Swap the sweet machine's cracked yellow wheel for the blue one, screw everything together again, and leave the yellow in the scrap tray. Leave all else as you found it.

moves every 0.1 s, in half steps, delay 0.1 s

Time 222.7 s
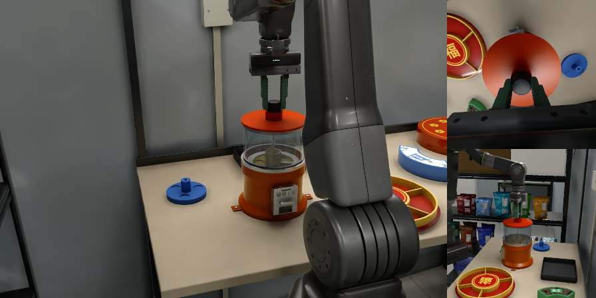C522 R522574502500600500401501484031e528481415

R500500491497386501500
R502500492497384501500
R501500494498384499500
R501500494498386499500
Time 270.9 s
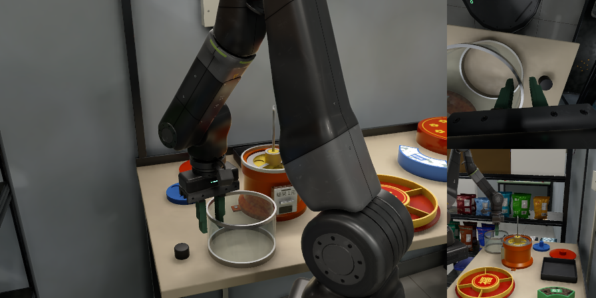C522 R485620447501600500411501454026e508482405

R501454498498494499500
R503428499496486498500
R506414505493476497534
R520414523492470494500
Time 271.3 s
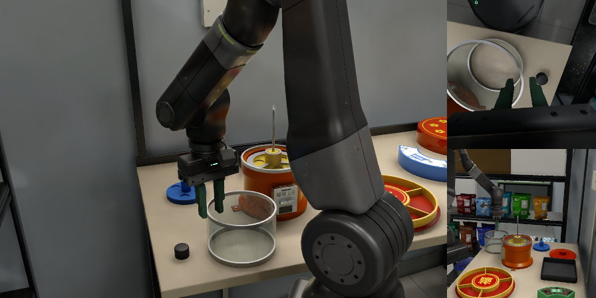C522 R485609447502600498415500447026e515479400

R532426541490468493500
R536436550489468490500
R537442553490466489500
R538446551492464489500
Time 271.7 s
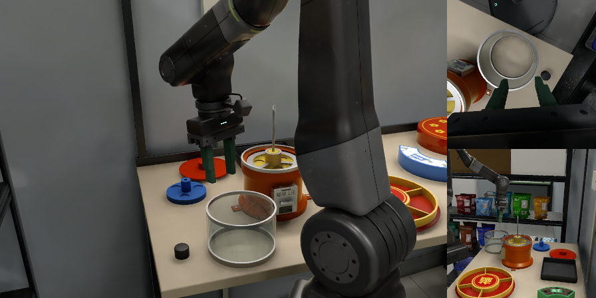C522 R492593455508599492430500429056e522477397

R536448550492464489500
R535448547492466488500
R534448546495466487500
R534448545495466487500
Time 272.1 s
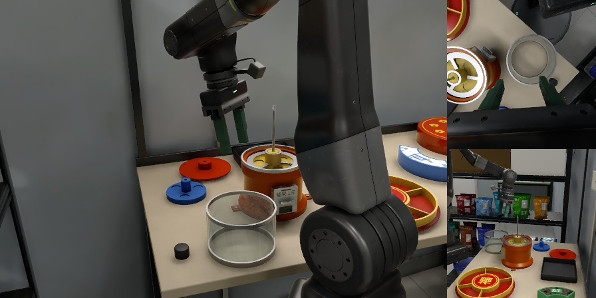C522 R500580468520597489454500411060e523478401

R535450547495464487500
R537450548497464488500
R534448549497466488500
R536446550498466486500
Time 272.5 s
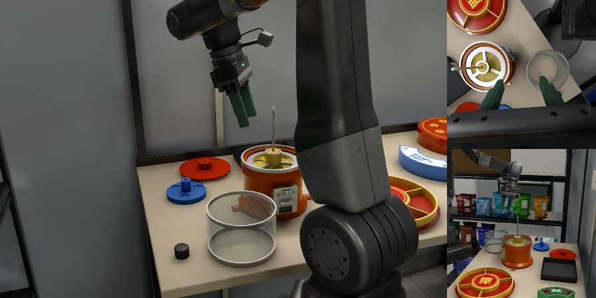C522 R507571477530595492475500403060e522478403

R537446553498466486500
R541448559500466487500
R545460565501466487500
R546490568501468487500
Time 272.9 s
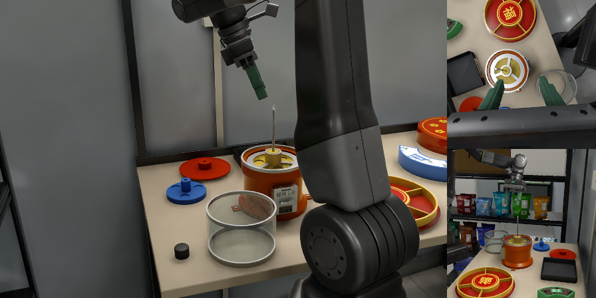C522 R515560489540592500500500400060e522479406

R543524564501472489500
R529560547502480492500
R518586524503486495500
R506604507504492497500
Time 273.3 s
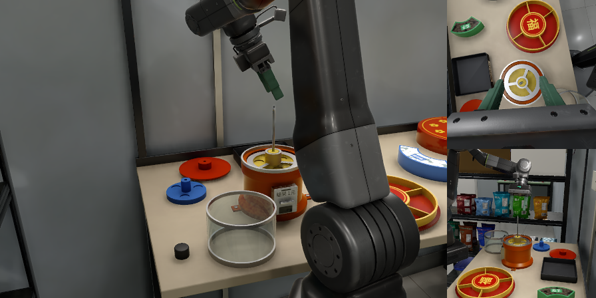C522 R523567501545589508518499402060e521481414

R501608498
R499598497
R499582497500500500500
R500560496
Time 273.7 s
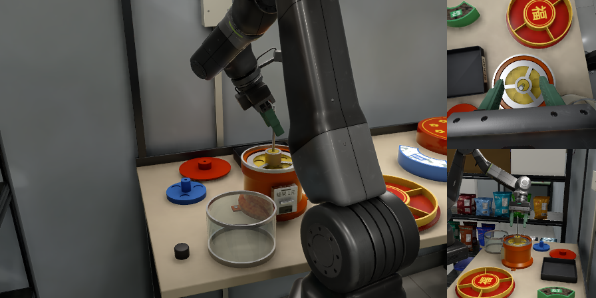C522 R524589502546588510521500402060e517485422

R500538496
R500516496
R501504498
hold
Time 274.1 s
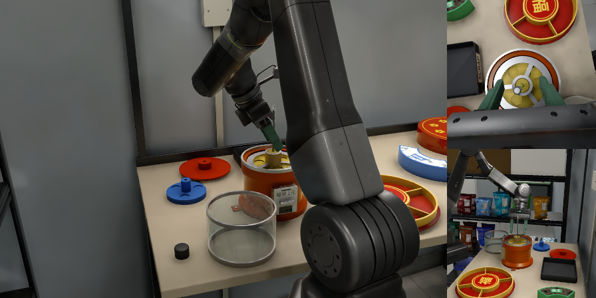C522 R523596502546588510521500402060e515488427

R501498498
hold
hold
R499498497
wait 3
R502516496
R502534496
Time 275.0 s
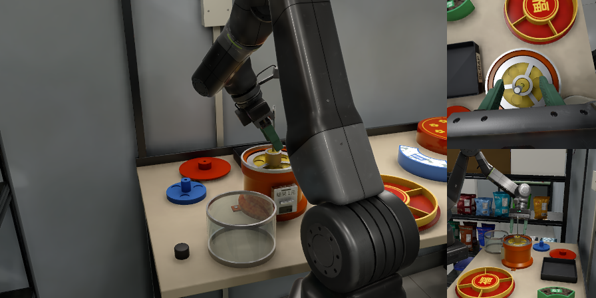C522 R523596502546588510521500402060e515488427

R499538497
R499532497
R499518497
R501504498
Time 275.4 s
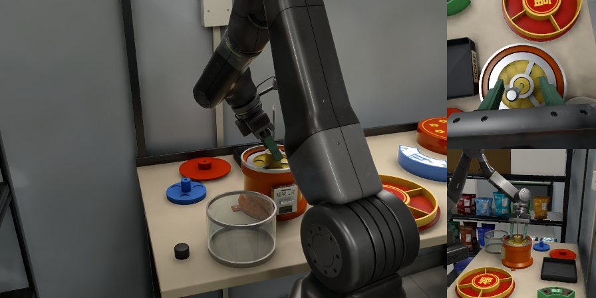C522 R523604502546588509520500402060e513490431

hold
R501498498500500500460
R501500498500500500460
R501500498500500500460
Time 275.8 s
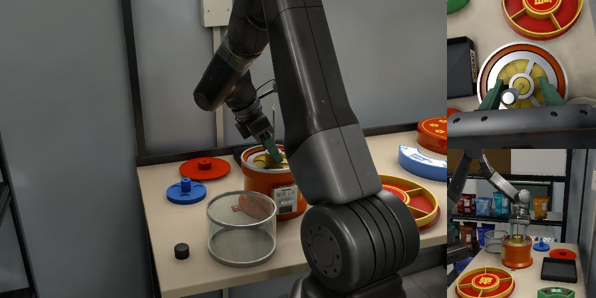C522 R523605502546588509521500402060e513490431

R502498496500500500460
R501498498500500500461
hold
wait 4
R500482496
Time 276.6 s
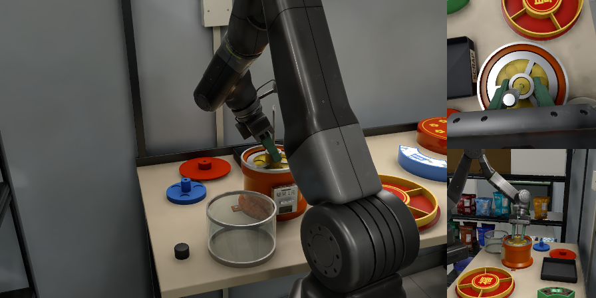C522 R523605502546588509521500402039e513491431

R499462497
R501434498
R501414498
R500396496
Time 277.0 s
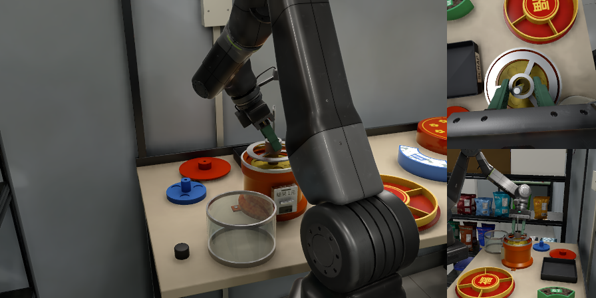C522 R523595502546588509521500402039e515488427

R499388497
R501386498
R499388497
R488398492
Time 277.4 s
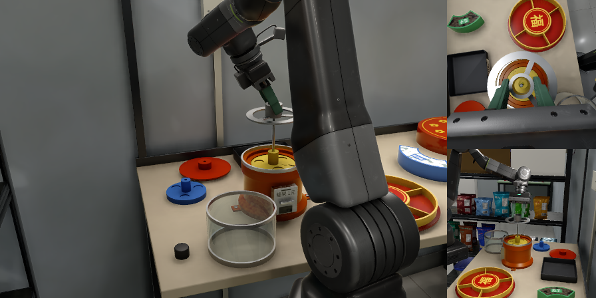C522 R523572502546588509521500402039e520483417

R473412487
R448440478
R429474472
R424514469
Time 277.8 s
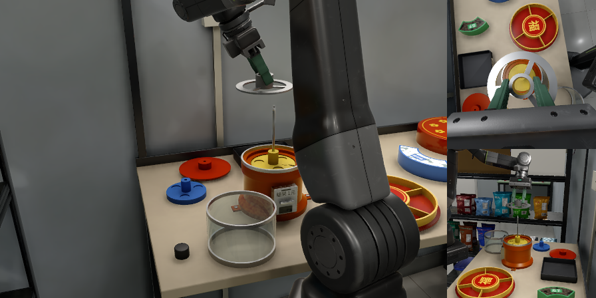C522 R515556499546588509521500402039e521480411

R428548469
R432572471
R434582471
R438586473
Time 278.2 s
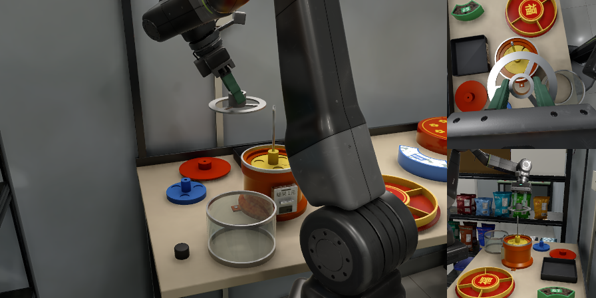C522 R500567493546588509521500402039e514482411

R439588474
R442590473
R441588475
R441588475
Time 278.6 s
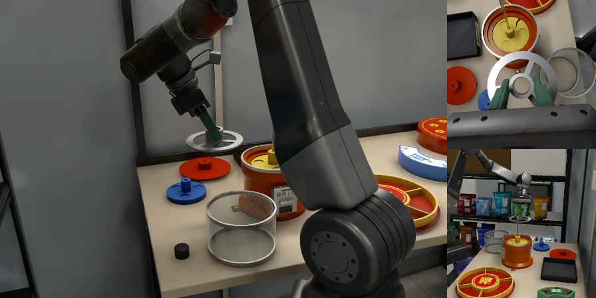C522 R487587487547588509520499402039e504486416

R439588474
R442588473
R446588475
R464592483
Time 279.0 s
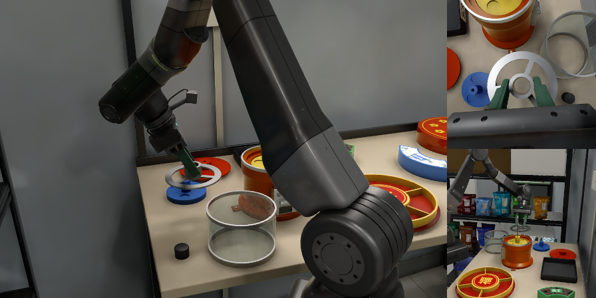C522 R474606483547588509520500402039e491494421

R483594490
R495588496
R499576497
R501556498
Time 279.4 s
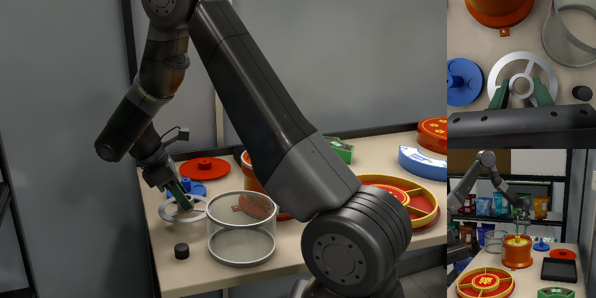C522 R470626481546588509520499402039e480504427

R503536499
R501518498
R501508498502500501521
hold
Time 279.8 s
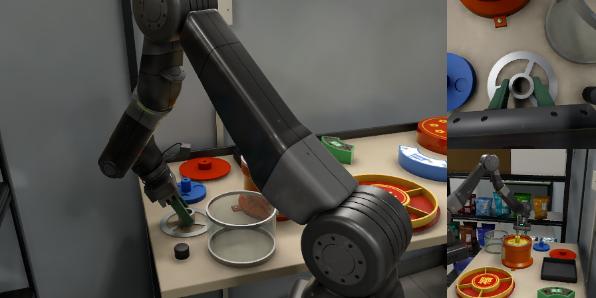C522 R470634481546588509520500402039e476509430

hold
hold
hold
hold
